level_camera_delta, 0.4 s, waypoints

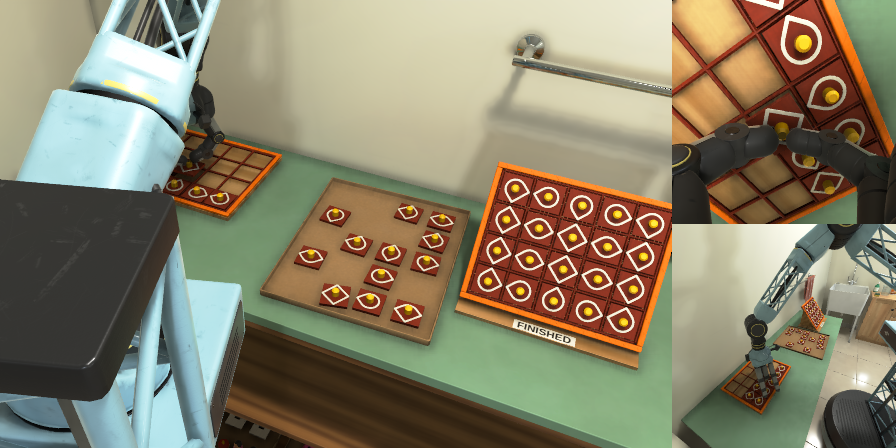R -284 729 1057, -6 100 -5, -84 -8 -53, 5, tips 0 -17 158, 30 111 168, 0 12 161, -30 111 167. Camera 772, 2 64 77, 100 -4 0

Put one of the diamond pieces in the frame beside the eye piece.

R498503501500500500495t500502498i500506495m500497498r500501500
